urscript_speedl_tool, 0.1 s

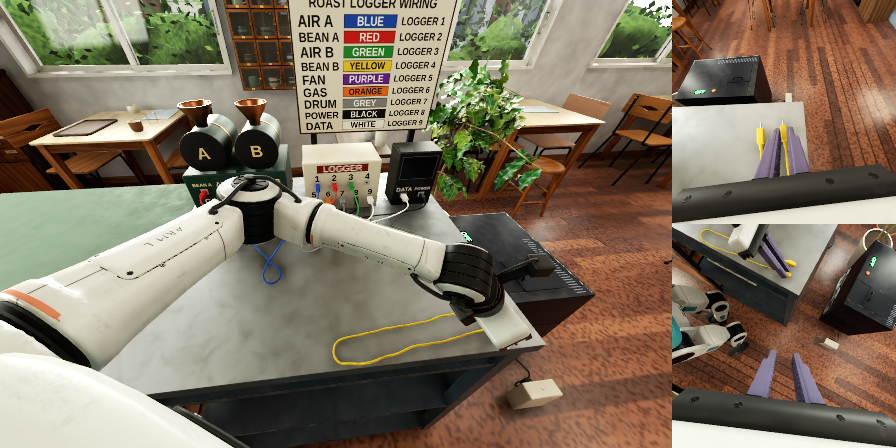R 463 280 -1, -11 97 23, 89 0 45, 29. L 315 443 225, 60 79 14, 23 0 -97, 12. Base. Head 23 40. Camera 1302, 0 64 76, 100 0 0

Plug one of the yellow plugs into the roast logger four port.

speedl(in_tool([0.000, 0.000, 0.000, 0.00, 0.00, 0.00]), a=5) # right
rq_move(198) # right
speedl(in_tool([0.033, -0.007, -0.056, 0.02, -0.01, -0.04]), a=5) # left
rq_move(255) # left
set_base([0.000, 0.000, 0.00])
set_head([0.00, 0.00])
